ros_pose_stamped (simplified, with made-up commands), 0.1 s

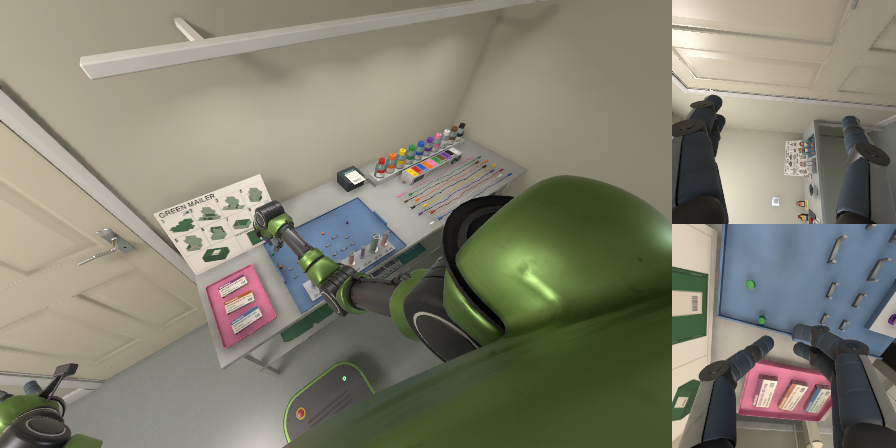R 664 -103 114, -8 -3 -100, -91 -40 8, 21, tips 0 -20 145, 12 18 146, -12 17 146. L 466 483 388, 83 56 0, 0 0 -100, 126, tips 0 75 145, 12 -74 147, -12 -74 147. Base. Head -33 52. Camera 96 -40 899, 52 -34 -78, -55 -84 0
right_pose: {position: {x: 0.6641, y: -0.1027, z: 0.1136}, orientation: {x: 0.837, y: -0.545, z: -0.024, w: 0.034}}
right_gripper: {position: 0.0208}
right_thumb: {thumb_x: 0.0000, thumb_y: -0.0200, thumb_z: 0.1454}
right_index: {index_x: 0.0115, index_y: 0.0184, index_z: 0.1464}
right_middle: {middle_x: -0.0115, middle_y: 0.0175, middle_z: 0.1465}
left_pose: {position: {x: 0.4663, y: 0.4834, z: 0.3884}, orientation: {x: -0.625, y: 0.331, z: -0.332, w: 0.624}}
left_gripper: {position: 0.1261}
left_thumb: {thumb_x: 0.0000, thumb_y: 0.0752, thumb_z: 0.1454}
left_index: {index_x: 0.0115, index_y: -0.0741, index_z: 0.1465}
left_middle: {middle_x: -0.0115, middle_y: -0.0741, middle_z: 0.1465}
base: {forward: 0.0000, left: 0.0000, turn_left: 0.000}
head: {pan: -0.579, tilt: 0.901}

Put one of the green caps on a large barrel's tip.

right_pose: {position: {x: 0.6938, y: -0.0934, z: 0.0687}, orientation: {x: 0.823, y: -0.567, z: -0.021, w: 0.030}}
right_gripper: {position: 0.0210}
right_thumb: {thumb_x: 0.0000, thumb_y: -0.0203, thumb_z: 0.1453}
right_index: {index_x: 0.0115, index_y: 0.0183, index_z: 0.1463}
right_middle: {middle_x: -0.0115, middle_y: 0.0183, middle_z: 0.1469}
left_pose: {position: {x: 0.4672, y: 0.4832, z: 0.3879}, orientation: {x: -0.625, y: 0.332, z: -0.332, w: 0.624}}
base: {forward: -0.0002, left: -0.0001, turn_left: 0.000}
